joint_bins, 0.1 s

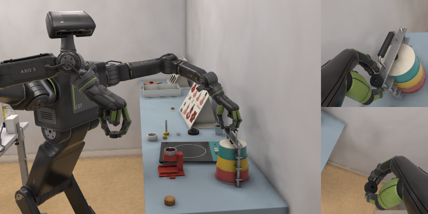R joints 136 66 -120 105 99 -63 17, 489 -300 350, 1 -1 -100, 94 35 1, 21, tips 16 28 124, 25 63 126, 7 64 126, -11 43 56, -22 42 51. L joints 101 61 -108 89 -97 41 -152, 593 322 195, 6 -12 -99, -99 12 -7, 32, tips 15 -23 124, 24 -70 125, 6 -71 125, -10 -43 56, -22 -42 51. Torso joints 459. Base. Camera 1086 -1016 664, -51 82 -26, 85 52 -3

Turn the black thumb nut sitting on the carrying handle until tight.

128 128 128 128 128 128 128 17 128 128 128 128 128 128 128 128 128 128 128 128 128 128 128 130 127 127 130 122 131 137 88 128 128 128 128 128 128 128 128 128 128 128 130 128 129 129 128 128 128 128
